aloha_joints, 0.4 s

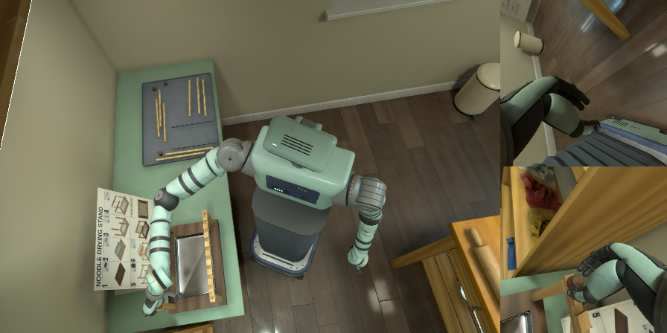R joints 51 51 -38 82 65 -90 79, 601 -327 1053, 0 0 -100, 94 -35 0, 29, tips 13 19 104, 18 60 105, 4 60 106. L joints -12 16 -10 46 38 -68 148, 40 354 555, 5 -40 -92, 79 -55 28, 30, tips 13 -18 104, 17 -61 105, 3 -60 105. Torso joints 369. Base. Camera 457 67 2300, -36 -21 -91, -37 93 -6
[-0.212, 0.285, -0.166, 0.807, 0.663, -1.195, 2.590, 0.37, 0.013, -0.018, 0.104, 0.017, -0.061, 0.105, 0.003, -0.060, 0.105, 0.887, 0.887, -0.660, 1.431, 1.142, -1.578, 1.385, 0.36, 0.013, 0.019, 0.104, 0.018, 0.060, 0.105, 0.004, 0.060, 0.106, 0.369, 0.000, 0.000, 0.000]

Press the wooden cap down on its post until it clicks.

[-0.211, 0.285, -0.167, 0.805, 0.663, -1.194, 2.590, 0.37, 0.013, -0.018, 0.104, 0.017, -0.061, 0.105, 0.003, -0.060, 0.105, 0.873, 0.879, -0.666, 1.423, 1.119, -1.553, 1.379, 0.36, 0.013, 0.019, 0.104, 0.017, 0.060, 0.105, 0.004, 0.060, 0.105, 0.369, 0.000, 0.000, 0.000]
